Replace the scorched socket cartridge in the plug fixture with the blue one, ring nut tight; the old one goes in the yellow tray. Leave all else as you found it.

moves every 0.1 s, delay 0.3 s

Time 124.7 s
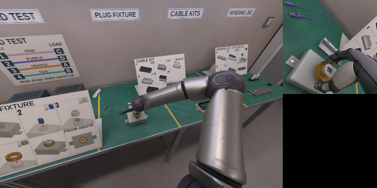C540 R494629356500600499472501596052t513507604i520571606m505571606r492534555e561547309

R500498501501462501500e519519499
R500498501501475501500
hold
hold
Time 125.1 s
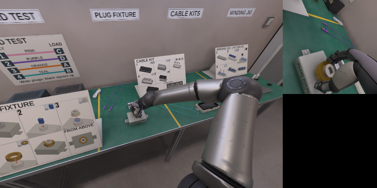C540 R494629357500600500425500567052t513507604i520571606m505571606r492534555e568550307

hold
hold
R500500499t500505500i499495500m500495500
Rt500512500i499488500m500488500
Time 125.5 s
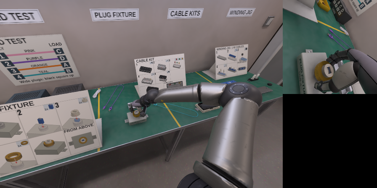C540 R494629357500600500419500558052t513507604i520571606m505571606r492534555e570553307

Rt500512500m500488500
Rt500507500i500497500
Rt501516497i499492498m500493497r500500499
Rt503532491i499485496m500486494r500500498
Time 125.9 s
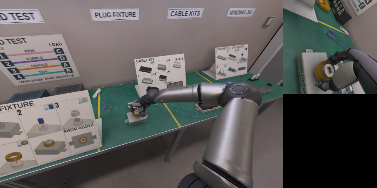C540 R494629357500600500419500558041t513512605i520566606m505565606r492534555e570553307

R500500498500503500500t504536488i498482495m500483493
R499500499500514500500t503529492i499485497m500486495r500500498
R499499498500526499500i498485497r500500498e484478498
R499500498500536499500t503530491i498484497m500485495r500500498
R499500499500544500500t504533489i498482496m500483494r500500498
R499499499501550501500t506537486i498480495m499481493r500500498
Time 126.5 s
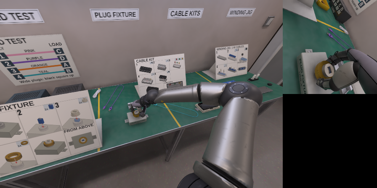C540 R494629357500600500424500565038t512514605i520565605m505564605r492534553e567549307

R499499499501554500500t506539484i498478494m499479492r500500498
R499499499501553500500r500500498e464493511
R499499500501546500500r500501498
R499499500501538500500
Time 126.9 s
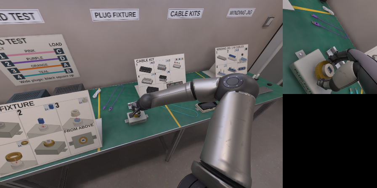C540 R494629356500600499467500594038t512515605i520565605m505565605r492534550e559545309

R499499500500533500500
R499499500500531500500
R499499499500531500500t507539484r499501499
R499499499500530499500
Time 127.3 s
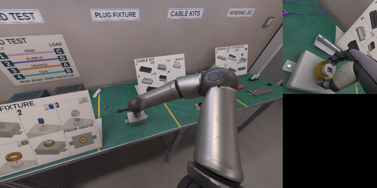C540 R494629357499600500519500598038t512514604i521564605m505564605r492535548e548543312

R499499499500530499500
R499499499500530500500
R500499499500531500500t511540484i496480495r500501500
R500499499500528500500
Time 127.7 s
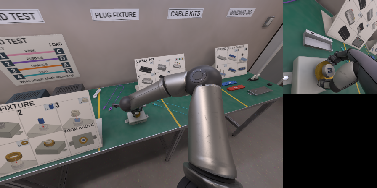C540 R494629357500600500553500585037t509514604i521564605m505564605r491536547e539544313

R500498498500519500500t514540484
hold
hold
Rt517540484i496479494m499481493
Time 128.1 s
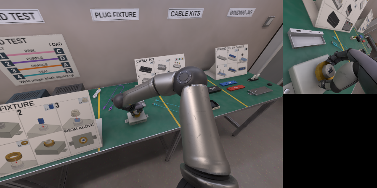C540 R494629357500600500578500562037t506514604i521563605m505564605r491536547e533545315

hold
Rt518540483
hold
R499498500
R499497499
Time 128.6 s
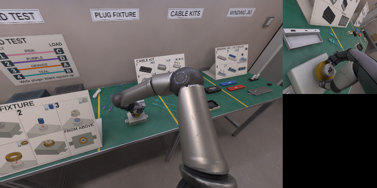C540 R494629356500600501581500559037t507514604i521564605m504564605r491536547e533545315

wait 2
R499497499500494500500
R499497499500488500500t510531490i497484496m501485495
R499497499500488500500t503511498i499494499m500495499
Rt498499500i501500500m500501500
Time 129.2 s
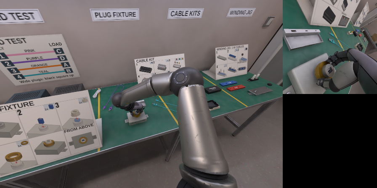C540 R494629356500600500580500561037t513514604i520564605m503564605r491536547e533545314

Rt497498500i501502500m500502500
R499498499t498497500i500503500m500503500
Rt499497500i500504500m500504500
Rt500491500i500509500m501511500r500499503
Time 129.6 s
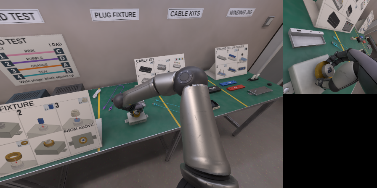C540 R494629357500600500573500569042t513511604i520566605m503566605r491536547e535544314

Rt500493500i500506500m502510500r500498505
Rt500496500m502504500r501498506
Rm501499500r500499505
R499498499t500495500i500505500m501503500
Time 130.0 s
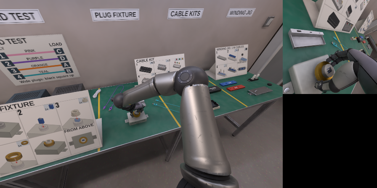C540 R494629357500600500573500569057t512505605i520574606m504575605r491535550e535544314

R499492499t500494500i500507500m500505500r500500502
R499484499
R500474499501499500500
R501468497502498500500m500501500
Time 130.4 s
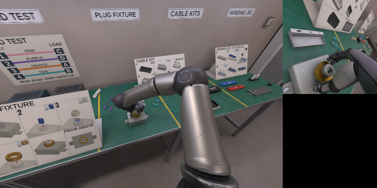C540 R494628357500600500573500569065t512500605i520578606m505578605r491534555e535544314

R501465494508495502500
R503467490514491503500
R505468486520487504500
R506470483524485505500
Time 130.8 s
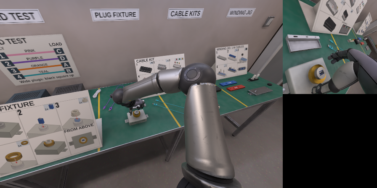C540 R494618356499600503571499570070t512498604i520581606m505580605r492534555e539540311

R505472483524485505500
R504476484522487505500e527492483
R503482488516490504500e521496488
R502487492511493503500
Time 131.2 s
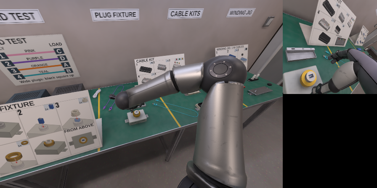C540 R496608352491596528559483579070t512498604i520581605m505580605r492534555e549533303

R501493496506496501500
hold
hold
hold
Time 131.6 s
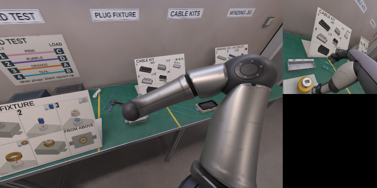C540 R497602350483589542552472581070t512498604i520581605m505580605r492534555e555532299

hold
hold
hold
R499500499
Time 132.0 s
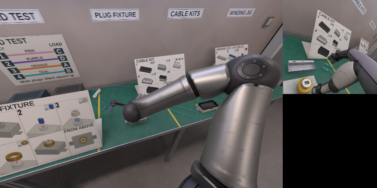C540 R497602349483589542552471581070t512498604i520581605m505580605r492534555e555532299

hold
hold
R500500499
hold
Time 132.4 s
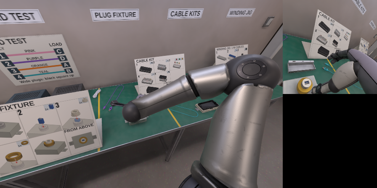C540 R497602349483589542552471581070t512498604i520581605m505580605r492534555e555532299

done
